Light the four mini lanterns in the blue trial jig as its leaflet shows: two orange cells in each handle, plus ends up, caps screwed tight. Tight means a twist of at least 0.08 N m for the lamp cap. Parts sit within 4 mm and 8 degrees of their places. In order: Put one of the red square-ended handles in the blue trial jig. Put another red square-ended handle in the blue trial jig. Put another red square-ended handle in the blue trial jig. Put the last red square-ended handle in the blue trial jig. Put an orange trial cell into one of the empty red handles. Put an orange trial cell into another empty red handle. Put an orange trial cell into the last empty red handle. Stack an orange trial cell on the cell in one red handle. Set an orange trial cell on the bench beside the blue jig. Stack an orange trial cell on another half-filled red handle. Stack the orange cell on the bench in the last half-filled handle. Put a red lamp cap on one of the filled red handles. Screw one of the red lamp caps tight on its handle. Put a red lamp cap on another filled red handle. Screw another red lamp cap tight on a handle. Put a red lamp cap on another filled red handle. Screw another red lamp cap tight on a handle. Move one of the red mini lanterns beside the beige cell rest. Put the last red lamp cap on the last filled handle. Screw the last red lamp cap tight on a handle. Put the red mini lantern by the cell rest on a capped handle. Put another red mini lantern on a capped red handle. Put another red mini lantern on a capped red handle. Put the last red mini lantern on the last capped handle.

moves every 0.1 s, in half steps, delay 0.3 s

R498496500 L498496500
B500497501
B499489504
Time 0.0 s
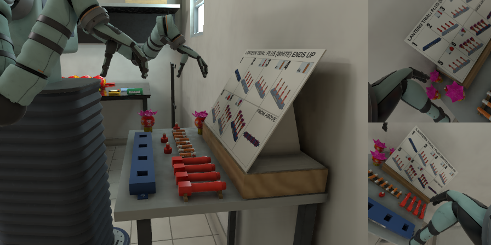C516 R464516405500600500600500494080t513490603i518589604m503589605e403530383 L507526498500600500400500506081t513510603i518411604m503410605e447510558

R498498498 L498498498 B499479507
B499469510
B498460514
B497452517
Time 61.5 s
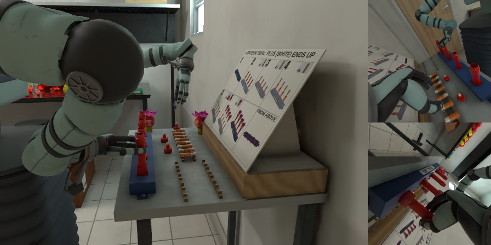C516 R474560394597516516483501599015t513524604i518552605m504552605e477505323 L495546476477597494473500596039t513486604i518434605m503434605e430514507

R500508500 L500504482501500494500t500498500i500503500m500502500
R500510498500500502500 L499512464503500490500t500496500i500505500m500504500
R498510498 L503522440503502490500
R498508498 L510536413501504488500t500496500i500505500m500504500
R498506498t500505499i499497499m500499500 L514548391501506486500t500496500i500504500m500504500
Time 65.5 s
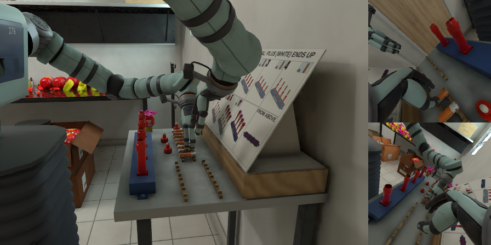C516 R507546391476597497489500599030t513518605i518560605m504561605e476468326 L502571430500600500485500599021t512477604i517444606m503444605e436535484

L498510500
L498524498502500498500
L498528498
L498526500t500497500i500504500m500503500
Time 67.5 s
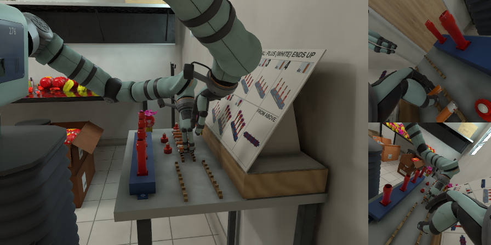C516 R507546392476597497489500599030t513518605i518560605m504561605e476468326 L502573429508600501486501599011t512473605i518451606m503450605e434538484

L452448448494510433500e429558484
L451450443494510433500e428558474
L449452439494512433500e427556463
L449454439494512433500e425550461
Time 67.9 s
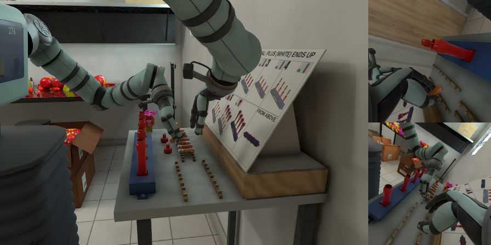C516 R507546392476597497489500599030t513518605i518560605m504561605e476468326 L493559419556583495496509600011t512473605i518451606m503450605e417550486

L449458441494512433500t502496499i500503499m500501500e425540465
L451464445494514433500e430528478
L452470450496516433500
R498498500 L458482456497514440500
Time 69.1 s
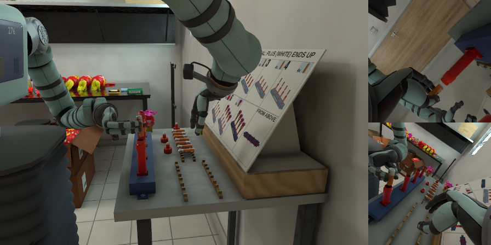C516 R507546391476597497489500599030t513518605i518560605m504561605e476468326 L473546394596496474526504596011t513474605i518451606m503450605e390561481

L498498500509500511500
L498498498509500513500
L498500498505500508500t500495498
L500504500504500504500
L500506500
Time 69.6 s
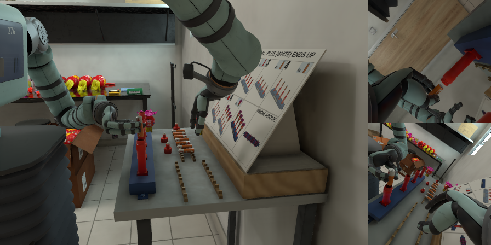C516 R507546391476597497489500599030t513518605i518560605m504561605e476468326 L473546394596501474526501596011t513474605i518451606m503450605e391562481

L498508500
L496508500
L498508500
L498506500
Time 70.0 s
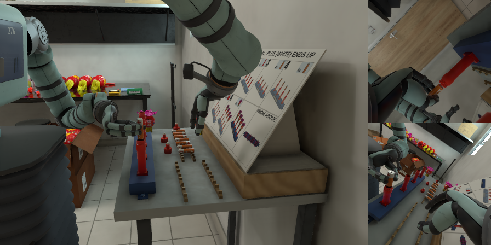C516 R507546391476597497489500599030t513518605i518560605m504561605e476468326 L473547393596506474526499596011t513473604i518451606m503450606e392562480

hold
hold
hold
L498502500498500500500
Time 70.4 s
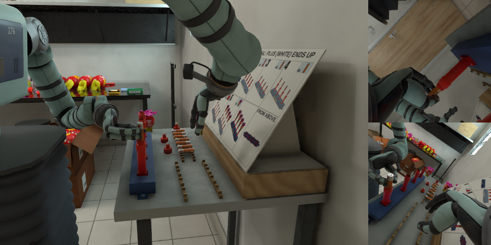C516 R507546391476597497489500599030t513518605i518560605m504561605e476468326 L473550394596506474526499596011t513473604i518451606m503450606e391562481

L498506500496500502500t500497499i499503499
Lt500499500i500501500
L496496502t500501500i500499500m500499500
L490488503t500501500i500498500m500498500
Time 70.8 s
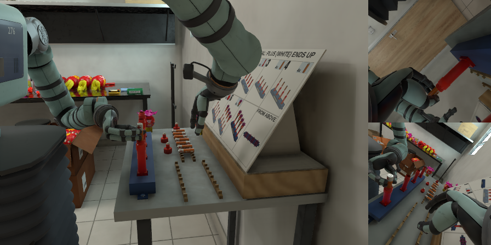C516 R507546391476597497489500599030t513518605i518560605m504561605e476468326 L473551394596506474526501596011t513473604i518451606m503450606e391562481

L488482505t500502500i500498500m500497500
L497484512499498508500t500502500i500497500m500497500
L510488521500496520500t500504500i500495500m500495500e507502495
L529494533499492538500t500502500i500495500e525498494
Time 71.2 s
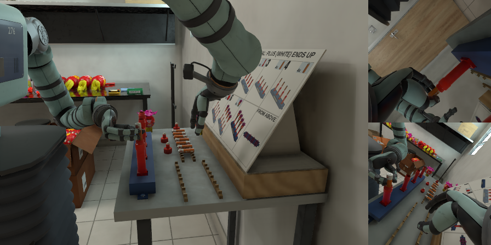C516 R507546391476597497489500599030t513518605i518560605m504561605e476468326 L472550394596506474526501596013t513475604i518449606m503448606e390562481

L544500542499488552500e548490502
L549508555501488558500e565478518
L550514565500486562500e571466532
L550518571502484564500e575452541
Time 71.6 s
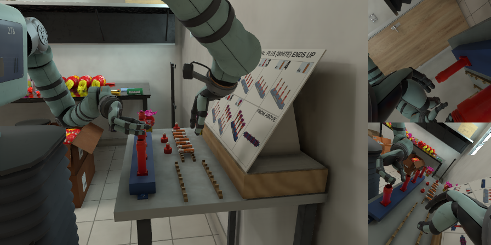C516 R507546391476597497489500599030t513518605i518560605m504561605e476468326 L476549400594527478521507597021t513478604i518444606m503444606e392561481

L548522575504486565500e572442545
L546524572506486563500
L544524570506486563500
L542522566506488565500
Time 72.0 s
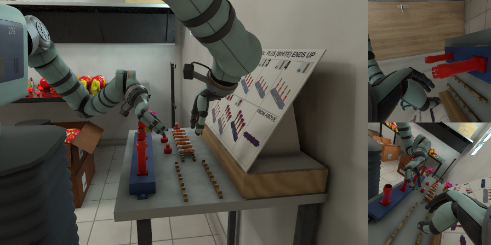C516 R507546391476597497489500599030t513518605i518560605m504561605e476468326 L487555415572568487506513599022t513478604i518443606m503443606e407554488

L541522560506490565500
L538528550507490559500
L529534539508492551500
L516532524505496533500
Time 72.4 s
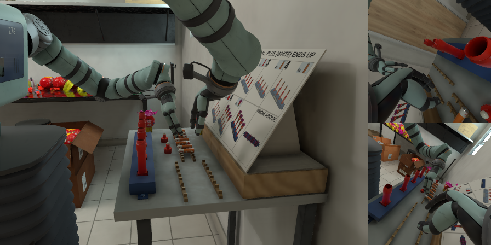C516 R507546392476597497489500599030t513518605i518560605m504561605e476468326 L496562431532595496490508599022t513478604i518443606m503443606e422539496

L505526509501498514500
L500514502
hold
hold
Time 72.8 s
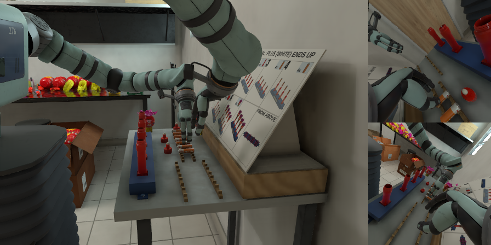C516 R507546391476597497489500599030t513518605i518560605m504561605e476468326 L501570439500600499485501599022t513478604i518443606m503443606e433531493

hold
L498512498502500498500
L500524498502502498500
L500526498
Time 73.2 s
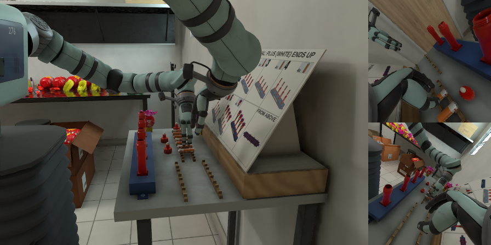C516 R507546392476597497489500599030t513518605i518560605m504561605e476468326 L500571439499600499484501599022t513478604i518443606m503443606e434531492

L498526500t500497500i500505499m500503499
L496520500t500495500i500507499m500506499
L498510500m500505500
L498502500t500496500i500505500m500504500
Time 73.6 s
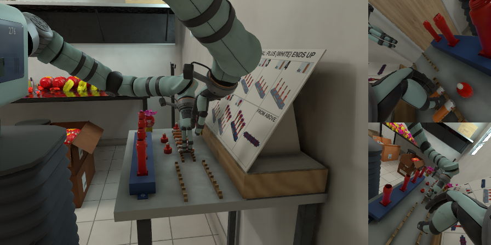C516 R507546391476597497489500599030t513518605i518560605m504561605e476468326 L501577439500600500485500599022t513478604i518443606m503443606e433533491

Lt500497500i500499500m500504500
Lt500497500m500503500
Lt500498499i499503499m500501499
Lt500498499i499505499
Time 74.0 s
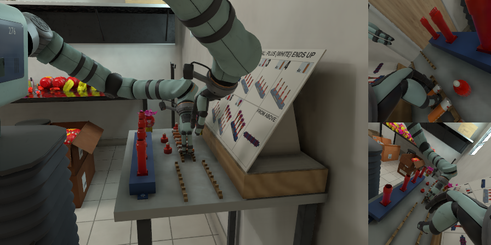C516 R507546391476597497489500599030t513518605i518560605m504561605e476468326 L501579439500600500485500599012t513473604i518449606m503448605e433534490

hold
L498494500
L498484500
L498472500502498500500i500503499
L494468495502488504500
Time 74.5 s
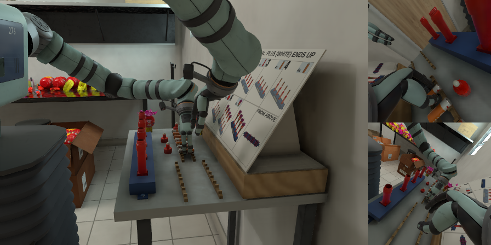C516 R507546391476597497489500599030t513518605i518560605m504561605e476468326 L501579439500600500485500599011t513472604i517449605m503448605e433535490

L493470493501476508500t500497499
L491472489503458514500m500501500e497494510
L487472487502442518500e493496513
L485474487498434518500
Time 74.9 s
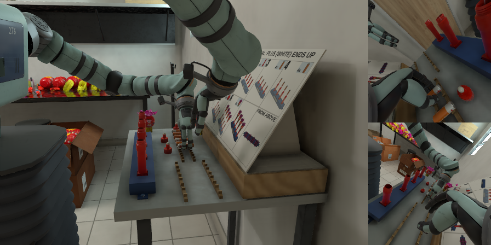C516 R507546392476597497489500599030t513518605i518560605m504561605e476468326 L500574438498600501479498598011t513473604i517450605m503449605e433533491

L483474484493430515500
L481472484487430515500
L481470482481432512500
L480468480473434510500e467518511
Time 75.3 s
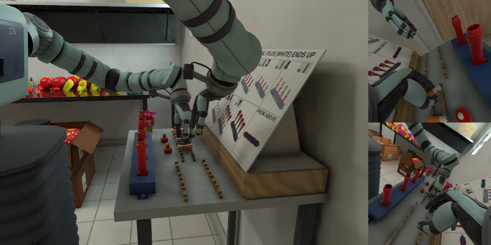C516 R507546391476597497489500599030t513518605i518560605m504561605e476468326 L498569436485599497439493579011t512473604i518450605m503449605e431531495

L478466480467436507500e461528509
L476464478464438503500e457536504
L476464476458440500500e452546496
L474462474452446498500e443556483
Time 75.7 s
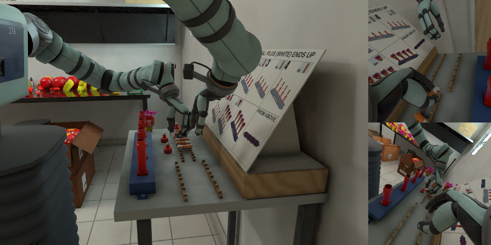C516 R507546392476597497489500599030t513518605i518560605m504561605e476468326 L494562431484595472408496539011t512473604i518450605m503449605e425532500

L470464473450450496500
L468466475447452491500
L466468477443456489500
L462472479443460485500
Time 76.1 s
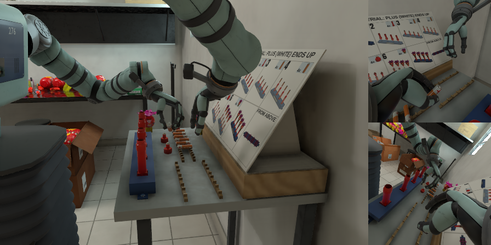C516 R507546392476597497489500599030t513518605i518560605m504561605e476468326 L489554424504580440400502496011t512473604i518450605m503449605e414542499

L459474482443462481500
L453478486444466477500
L449484489446468475500
L452492494454474476500
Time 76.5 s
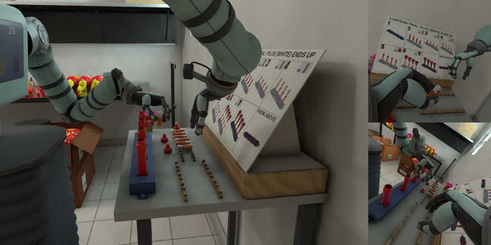C516 R507546392476597497489500599030t513518605i518560605m504561605e476468326 L482546419534547418407503463011t512473604i518450605m503449605e394559486

L458500494466480477500
L472514496479486484500
L484522497491494493500
hold
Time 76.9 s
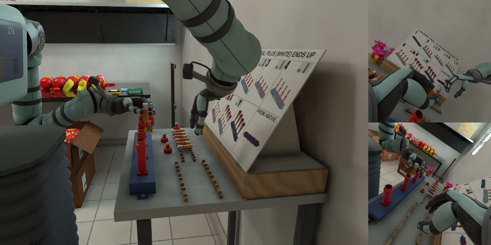C516 R507546391476597497489500599030t513518605i518560605m504561605e476468326 L473542418557507418418501443011t512473604i518450605m503449605e366566462

L498504500
hold
hold
L498498500500500504500
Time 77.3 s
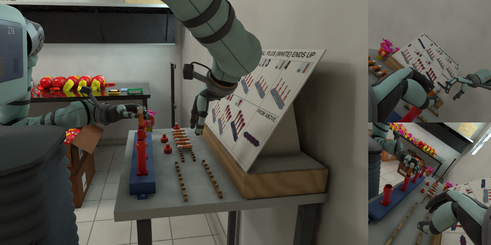C516 R507546391476597497489500599030t513518605i518560605m504561605e476468326 L470545417561499421421501439011t512473604i518450605m503449605e356565455

L498500502499500508500
L498500502499500508500
L498502502499500506500
L498504500
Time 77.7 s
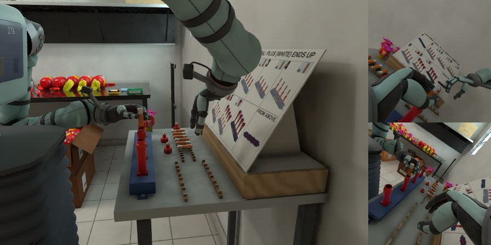C516 R507546391476597497489500599030t513518605i518560605m504561605e476468326 L470545417561501421421498439011t512473604i518450605m503449605e356565455

L498506500
L498508500
L498508500
L498506500
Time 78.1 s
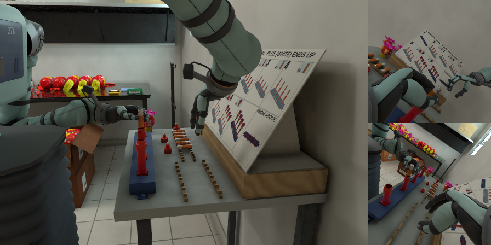C516 R507546391476597497489500599030t513518605i518560605m504561605e476468326 L470547418561502421421496439011t512473604i518450605m503449605e356565455

L498504500
L498502500
hold
hold
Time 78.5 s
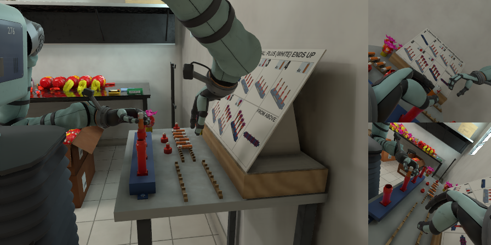C516 R507546391476597497489500599030t513518605i518560605m504561605e476468326 L470549418561502421421496439011t512473604i518450605m503449605e356564455

L498502500
L498506500500500502500t501497500i500501500
L498502502t500499500
L498496504t500501500i500499500m500499500
L493488507i500499500m500498500
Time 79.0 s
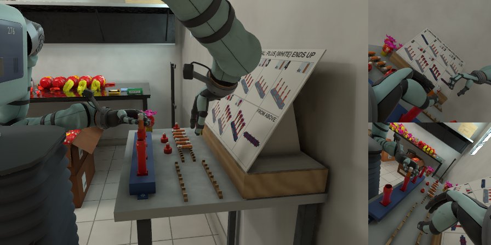C516 R507546391476597497489500599030t513518605i518560605m504561605e476468326 L470550418561502421421496439011t512473604i518450605m503449605e355564455

L491480511502502498500t500502500i500498500m500497500
L499476516513510493500t500503500i500497500m500497500
L510474519527520484500i500496500m500497500
L520470524542530476500
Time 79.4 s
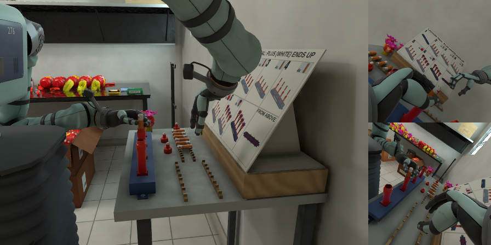C516 R507546391476597497489500599030t513518605i518560605m504561605e476468326 L470549419561503421421495439013t512474604i518449605m503448605e355564456

L528466529553536469500
L534472529560538461500i500499500
L538480529560540455500t501501500i500499500
L538492529560542453500
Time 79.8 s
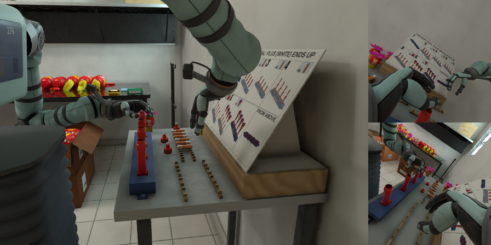C516 R507546391476597497489500599030t513518605i518560605m504561605e476468326 L471544422550514414414516452020t512477604i518445605m503444605e365562478

L537504531560542453500
L539514534558544455500e600372553
L539522534558544459500e594390524
L539530532559546463500
